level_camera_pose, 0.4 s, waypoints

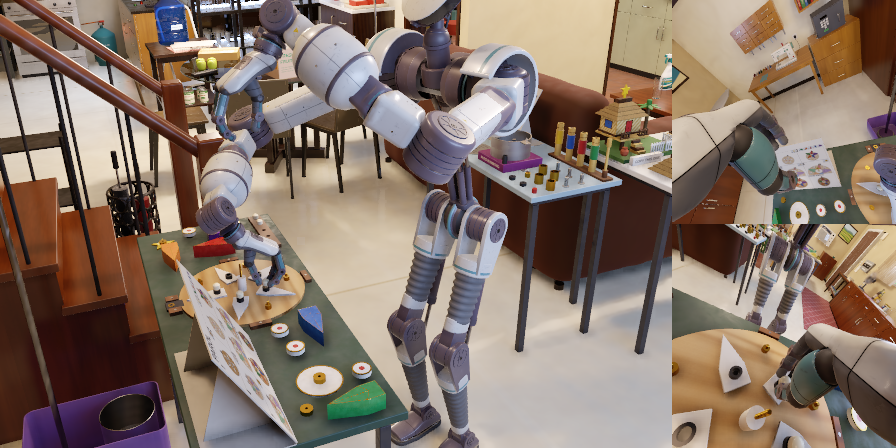R -237 968 1662, -2 100 1, 99 2 15, 10, tips 21 42 153, 30 72 155, 6 74 155. L -226 448 1440, 0 100 1, 77 -1 64, 50, tips 22 -23 153, 30 -93 155, 6 -93 154. Camera 1819, -1 43 90, 100 3 0
R441742665498600501599502515010t500500500i500500500m500500500 L443612610500600501577499564050t500500500i500500500m500500500

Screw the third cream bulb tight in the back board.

R441742666499600499574500433000t501511497i499493498m500495498 L443612610500600501577499564051t500501501i500499500m500500501
